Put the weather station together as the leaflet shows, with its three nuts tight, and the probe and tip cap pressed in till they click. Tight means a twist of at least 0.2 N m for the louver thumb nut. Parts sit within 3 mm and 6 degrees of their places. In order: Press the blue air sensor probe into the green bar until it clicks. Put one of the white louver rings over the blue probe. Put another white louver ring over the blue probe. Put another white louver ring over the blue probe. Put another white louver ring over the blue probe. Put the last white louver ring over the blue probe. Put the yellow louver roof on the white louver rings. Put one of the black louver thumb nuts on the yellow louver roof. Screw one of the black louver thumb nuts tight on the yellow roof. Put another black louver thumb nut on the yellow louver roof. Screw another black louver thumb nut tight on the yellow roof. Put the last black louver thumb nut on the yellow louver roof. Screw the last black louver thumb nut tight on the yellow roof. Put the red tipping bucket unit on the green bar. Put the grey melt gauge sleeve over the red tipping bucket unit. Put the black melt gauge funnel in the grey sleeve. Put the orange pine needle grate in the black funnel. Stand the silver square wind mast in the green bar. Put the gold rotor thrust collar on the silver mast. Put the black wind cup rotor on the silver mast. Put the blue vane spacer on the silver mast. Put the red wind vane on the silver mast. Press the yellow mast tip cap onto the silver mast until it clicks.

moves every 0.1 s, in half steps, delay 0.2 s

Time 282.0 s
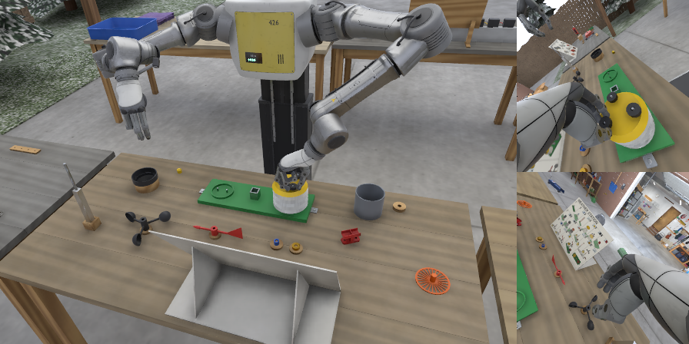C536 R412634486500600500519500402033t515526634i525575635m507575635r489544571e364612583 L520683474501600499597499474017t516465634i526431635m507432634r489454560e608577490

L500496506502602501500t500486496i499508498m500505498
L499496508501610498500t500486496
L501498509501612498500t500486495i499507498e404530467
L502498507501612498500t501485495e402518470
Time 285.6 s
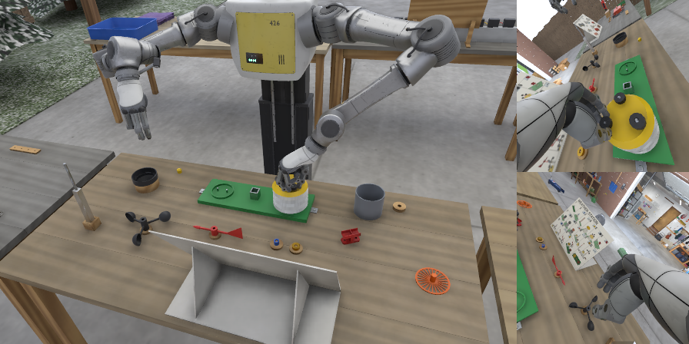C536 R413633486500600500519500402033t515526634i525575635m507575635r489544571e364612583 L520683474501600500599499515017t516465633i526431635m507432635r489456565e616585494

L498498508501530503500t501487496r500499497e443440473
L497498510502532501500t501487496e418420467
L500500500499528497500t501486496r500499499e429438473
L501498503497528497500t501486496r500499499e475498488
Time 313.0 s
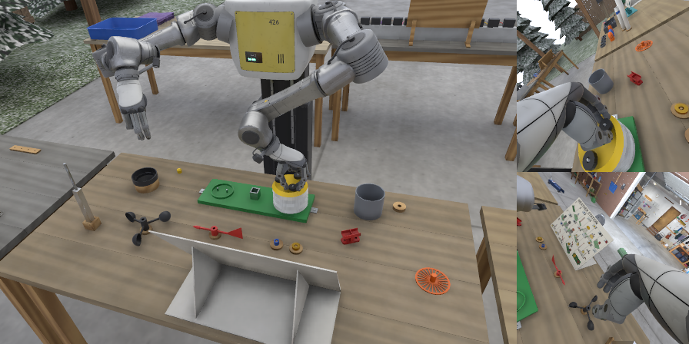C536 R413634486500600500519500402033t515526634i525575635m507575635r489544571e364611583 L520684474500600500400500495021t515470634i526434635m508433635r489456563e565586478

Lt499504500i500495500m500494500r500500501
Lt499505500i500491499m499493500r500501504
Lr500501506
Lt500499500i500498500m500499500r500500505
L502498501500472500500m500501500r500500504
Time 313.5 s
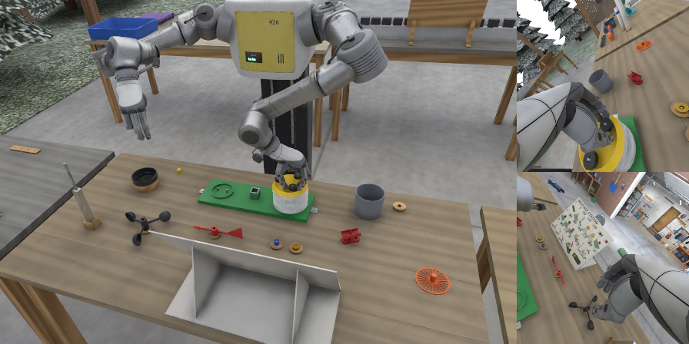C536 R412634486500600500519500402033t515526634i525575635m507575635r489544571e364611583 L520684475500600500400500495029t515473634i526429635m507428635r489456565e565586478

L502498501500428500500
Re502500494 L502500501500398500500i500501500e513514500
L502500501500388500500t500499500
L504498501500388500500e535512501
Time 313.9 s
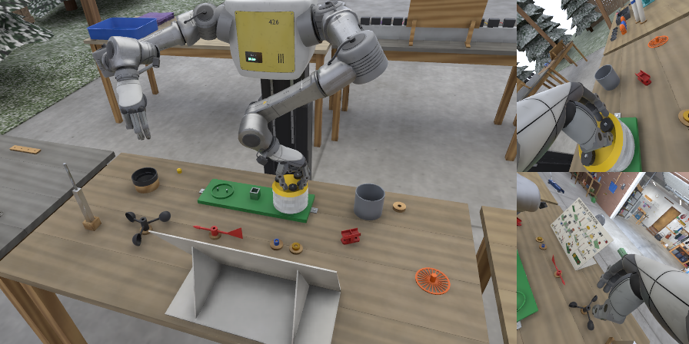C536 R412634486500600500519500402033t515526634i525575635m507575635r489544571e364611583 L520684475500600500404500472030t515473634i526426635m507427635r489457571e566587478

L503496503499388502500t500501500
L504496501499386502500t500498500i500503500m500504500e561504505
L504498501501386503500t501497500i500504500m500505500
L502498501501416503500i500504500m500505500e554498509
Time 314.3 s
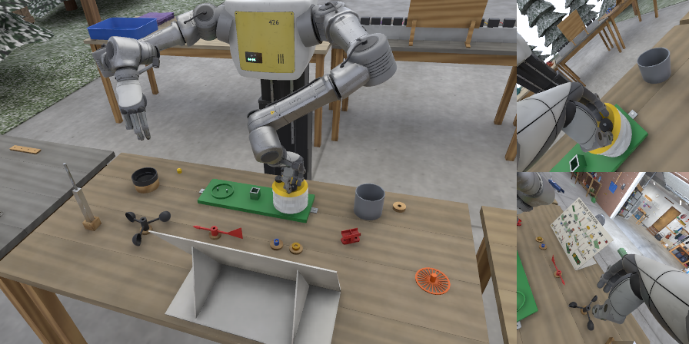C536 R412634486500600500519500402033t515526634i525575635m507575635r489544571e364611583 L520684475501600499454499411029t515472634i526427635m507427635r489457571e574589479

L504498501501460503500t500501500i500504500m500505500
Li500504500m500505500
Li500504500m500501500
L500498500500528500500i500505500
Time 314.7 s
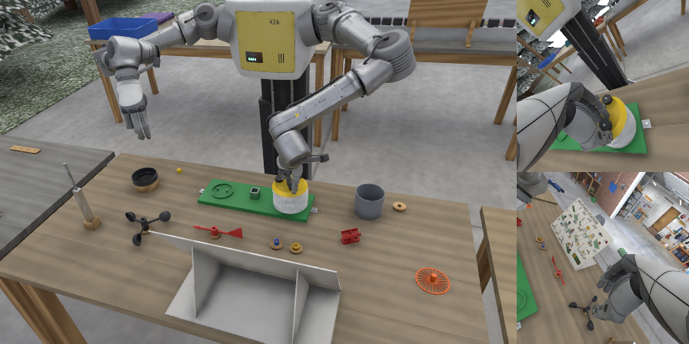C536 R413633486500600500519500402033t515526634i525575635m507575635r489544571e364610583 L520684474500600500511500401023t515471634i526432635m507433636r489457571e585587481

L502498501500572500500i500505500e443510488
L501498503500602500500t500499500i500501500m500502499
L499498502500612500500t501485497i498506497m500508497r500500499e426504489
L499498502498614499500t503473492i497512495m499514494r500500497
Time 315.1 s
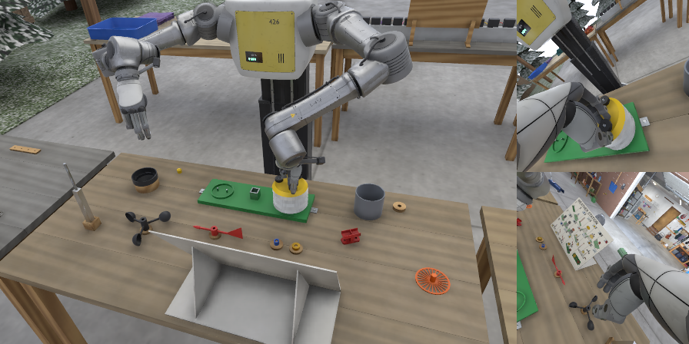C536 R413633486500600500519500402033t515526634i525575635m507575635r489544571e364611583 L520684475500600500488500401022t515472634i526436636m507433636r489457571e581588480

L500498500498614499500t504466487i497516493m499516492e445494495
L501498503499614497500t503468487r500500497
L501498503499614497500t503467487i497519493m499516492r500500497e471488499
L502496501498586499500t503468487i497520492m499514493r500500497
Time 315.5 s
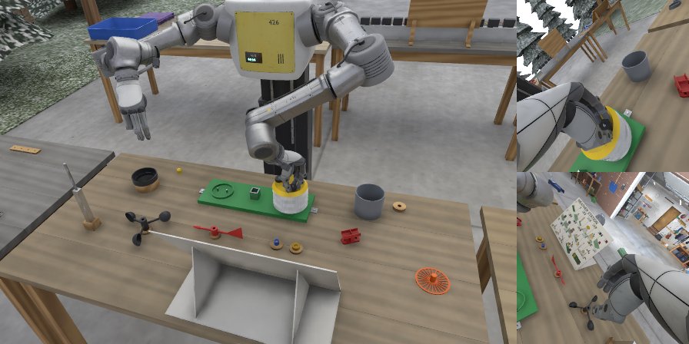C536 R412634486500600501519500402033t515526634i525575635m507575635r489544571e364611583 L520684474499600501420499440017t515469634i525436635m506436635r489457568e569588478

L503498499498542499500t503468487i497522491m500511494r500499497
L503498499t502469487m501510495r500499497
Lt502469487r500499497
Lt502470489i496521492
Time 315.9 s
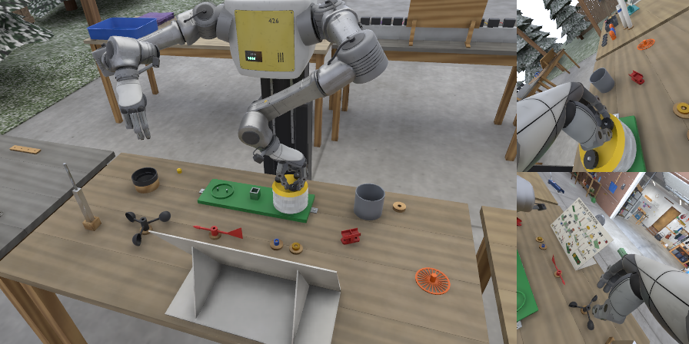C536 R412633486500600500519500402033t515526634i525575635m507575635r489544571e364610583 L520684475500600500400500494014t516467633i526434636m505440634r489456565e566586478

Lt501485496i498511497m500505498r500500499
Lt500501500i500501500m499500500r500500502
Li501500500
Li500500499m500499499
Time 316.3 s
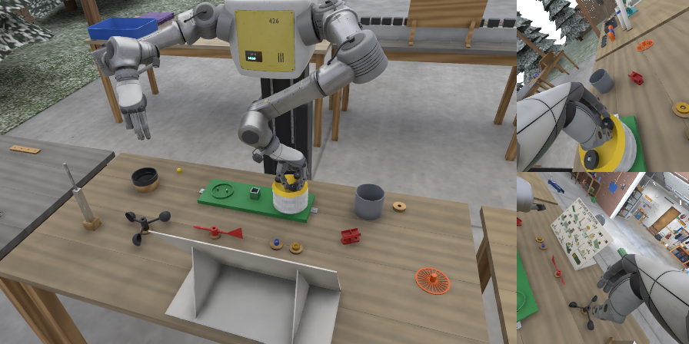C536 R412633486500600500519500402033t515526634i525575635m507575635r489544571e364610583 L520684475500600500400500495016t516468634i526433636m506439634r489455562e565586478

Lt500500499i500500499
Lt500501500i500499500m501498500
Lt499505500i500494500m500494500
Lt499507500i499492499m501487500r500501504
Lt499504500i499495499m501487500r500501505
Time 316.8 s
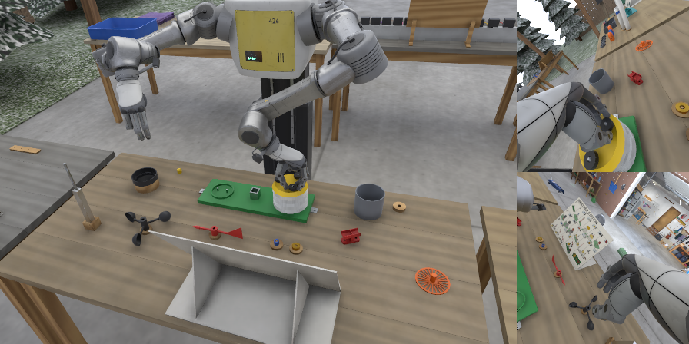C536 R412634486500600500519500402033t515526634i525575635m507575635r489544571e364610583 L520684475500600500400500495020t515470633i526431636m506437634r489455564e566586478

Lt500500501i499500500m501494501r500501506
L501498503499472502500i500500501m500499501
L501498503499428502500t501491499i500503500m500505500r500500501
L504500501500398500500t500498500i500501500m500501500r500500501
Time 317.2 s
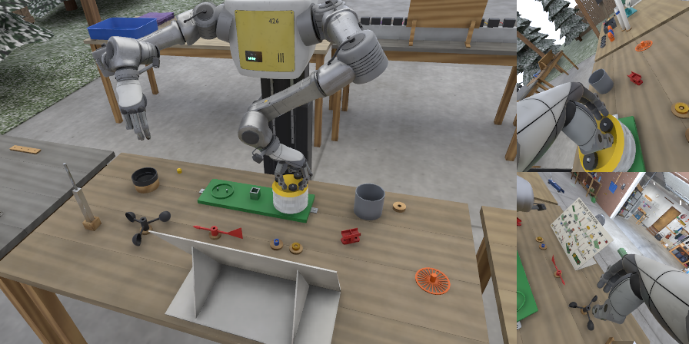C536 R412634486500600500519500402033t515526634i525575635m507575635r489544571e364610583 L520684474500600500400500495035t514475634i525425635m507424634r489457569e566586478

L504500501502388501500t500498500i500503499e523516501
L502498501502386501500t500501501i501500500m500500501
L501498503502388501500t500501500m500499500e545508504
L503498503500388500500t500498500i500503500m500503500
